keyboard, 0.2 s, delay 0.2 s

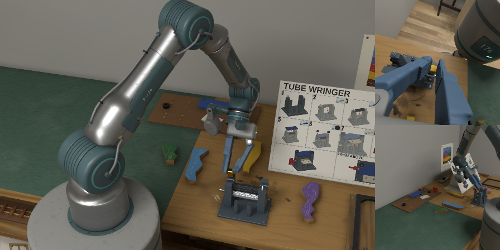R 85 1095 1179, -23 70 -67, -95 -2 31, 13. Base. Camera 1238, -2 62 79, 100 3 0

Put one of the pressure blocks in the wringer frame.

> a1 f8 k1 l5 x7
